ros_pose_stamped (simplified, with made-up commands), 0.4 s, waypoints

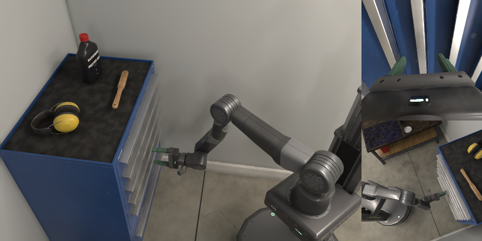R 375 -654 64, 71 -71 0, 1 0 100, 85. Camera 898 318 1362, -41 -59 -69, -81 58 -1
pose: {position: {x: 0.3754, y: -0.6544, z: 0.0639}, orientation: {x: 0.652, y: 0.274, z: 0.269, w: 0.654}}
gripper: {position: 0.0854}

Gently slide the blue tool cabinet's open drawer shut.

pose: {position: {x: 0.3290, y: -0.6083, z: 0.0640}, orientation: {x: 0.653, y: 0.272, z: 0.271, w: 0.653}}
gripper: {position: 0.0901}
